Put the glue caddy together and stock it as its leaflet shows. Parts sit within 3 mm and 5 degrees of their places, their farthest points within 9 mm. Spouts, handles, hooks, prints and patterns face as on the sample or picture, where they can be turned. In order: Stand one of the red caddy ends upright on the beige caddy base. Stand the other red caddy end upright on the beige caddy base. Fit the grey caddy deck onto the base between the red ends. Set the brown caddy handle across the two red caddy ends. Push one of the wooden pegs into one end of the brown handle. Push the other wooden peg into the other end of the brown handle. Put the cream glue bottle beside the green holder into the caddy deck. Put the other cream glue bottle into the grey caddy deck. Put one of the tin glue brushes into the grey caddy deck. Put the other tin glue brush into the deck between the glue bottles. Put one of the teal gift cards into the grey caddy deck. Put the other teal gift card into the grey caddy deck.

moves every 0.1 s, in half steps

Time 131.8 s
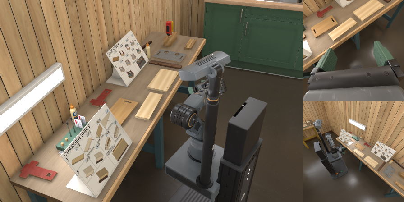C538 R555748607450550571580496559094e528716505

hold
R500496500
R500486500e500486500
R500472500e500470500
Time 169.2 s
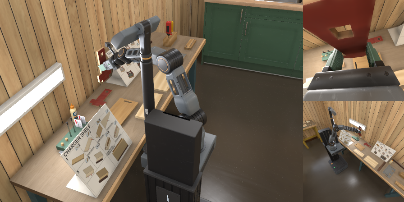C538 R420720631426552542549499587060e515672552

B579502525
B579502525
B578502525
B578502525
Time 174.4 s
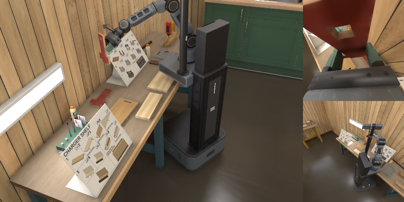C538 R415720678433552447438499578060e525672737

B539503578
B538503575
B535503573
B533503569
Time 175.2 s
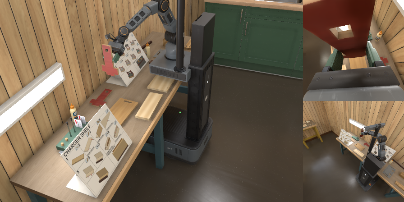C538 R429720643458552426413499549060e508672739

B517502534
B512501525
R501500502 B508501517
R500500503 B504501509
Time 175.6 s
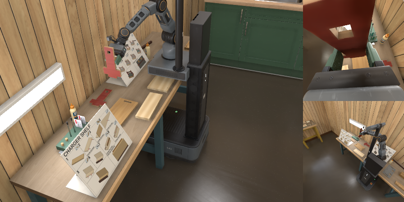C538 R432720637463552423410499543060e504672738

hold
hold
R500498500
hold
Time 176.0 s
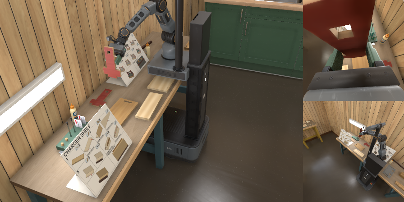C538 R432720638463552423410499543060e504672738

hold
hold
hold
hold
hold
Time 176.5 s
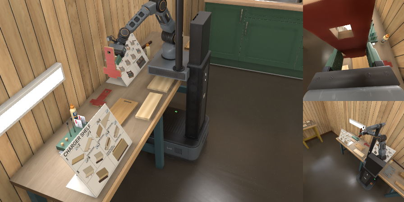C538 R432720637463552423409499542060e504672738

R495516494 B500500500
R491538486
R485564476502498499500
R483578470
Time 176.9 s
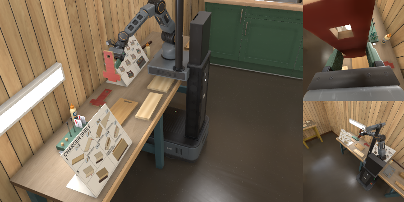C538 R430728634464553423409500542060e501674734

R480588467499498498500
R481594464
R479594465500500500500
R479596465
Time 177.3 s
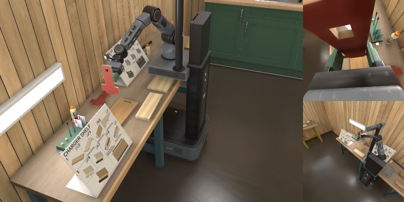C538 R426747627465553423409500541060e493684724

R480596467
R482596468
R483596470498502501500
R486594473
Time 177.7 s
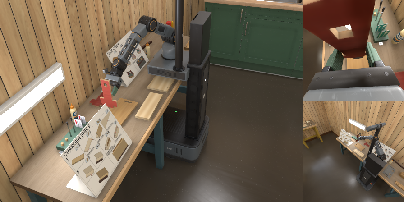C538 R422768620465553423409500542060e486697715

R488584479
R493570485498502501500
R496552493
R500536497
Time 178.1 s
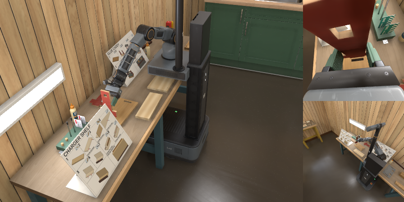C538 R421784616464553423410500543060e482709710

R500516500
R500504500
hold
hold
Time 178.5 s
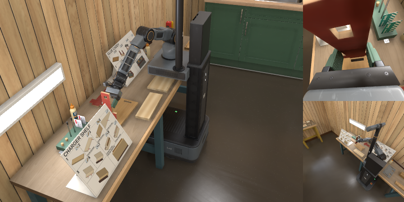C538 R421786616464552423410500543060e482711709

R502506506
R506514508
R509520511
R510522510
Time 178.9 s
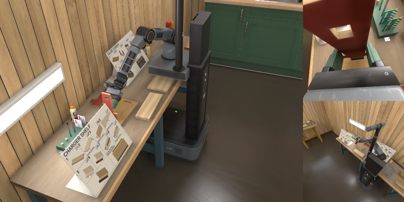C538 R422789618464552423410500543060e482711709

R509522508
R507522505
R503518503
R501516502498500501500
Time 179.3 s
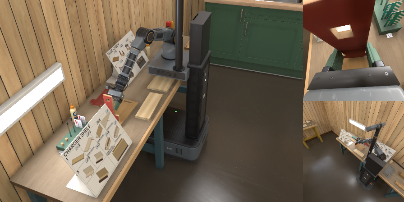C538 R423793619464552423410500543060e481712708

R501514502
R501518502
R500518500
hold
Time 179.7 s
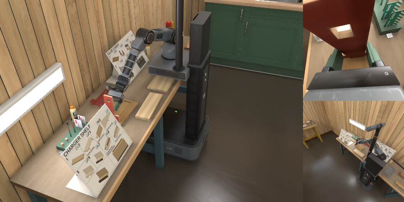C538 R423794619463551422410500543060e481713708

hold
R501524502
R501532502
R500536500
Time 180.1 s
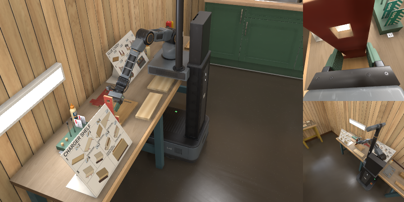C538 R423796619463550422410500543060e481715708

R500536500
R501532502
hold
hold
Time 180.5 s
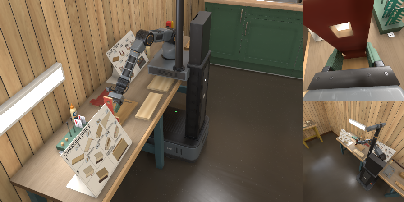C538 R423798619463549421409500543060e480716707

R501516502504500499500
R501508502502500499500
R501500502
R500494500
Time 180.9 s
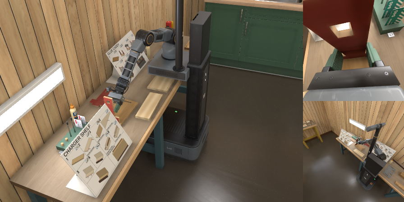C538 R423798619463549421409500543060e481716707

R500494500500500500500
hold
hold
hold
R500500500500500500500
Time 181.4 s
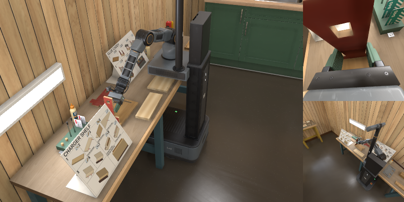C538 R423797619463550422409500543060e481715708

R500504500500500500513
hold
R501502502
hold
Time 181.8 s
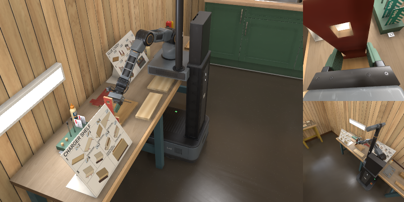C538 R423798619463550422409500543066e481716707

hold
hold
R501498502
R505488512
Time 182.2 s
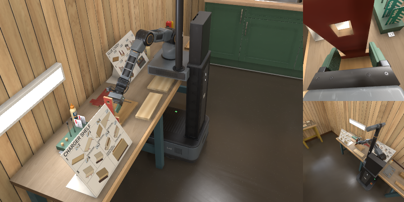C538 R423798619463550422409500543073e481716707

R511476522
R514466533
R516464536
R514468530
